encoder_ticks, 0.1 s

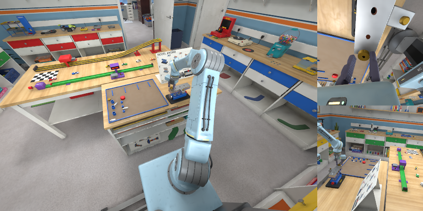R joints 35 44 25 84 -39 66 -142, 608 -196 149, 0 0 -100, -87 -49 0, 35. Torso joints 470. Base. Camera 13 157 695, 62 -24 -75, -35 -93 0
2445,2547,2337,3009,1607,2803,433,35,470,0,0,2048

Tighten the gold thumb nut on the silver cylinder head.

2439,2552,2332,3014,1603,2787,448,19,470,0,0,2048
